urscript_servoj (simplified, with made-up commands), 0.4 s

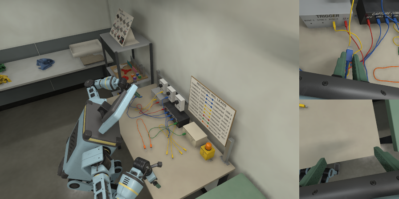R joints 139 92 -82 137 97 -89 31, 385 -372 148, 33 9 -94, 26 -97 0, 110. L joints 110 107 -62 131 90 -61 21, 428 457 163, 63 -8 -77, -12 -99 0, 15. Torso joints 305. Base. Camera 270 -1028 1310, 13 77 -63, 98 -20 -4
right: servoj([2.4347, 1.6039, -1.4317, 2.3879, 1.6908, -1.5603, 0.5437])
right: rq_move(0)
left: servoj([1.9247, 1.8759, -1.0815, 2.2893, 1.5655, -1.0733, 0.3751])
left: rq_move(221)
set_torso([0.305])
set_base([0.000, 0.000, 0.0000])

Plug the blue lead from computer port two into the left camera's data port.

right: servoj([2.4348, 1.6032, -1.4315, 2.3870, 1.6911, -1.5603, 0.5434])
left: servoj([1.9192, 1.6795, -1.0089, 2.2502, 1.3128, -1.3069, 0.7943])
left: rq_move(255)
set_base([0.000, 0.000, -0.0001])
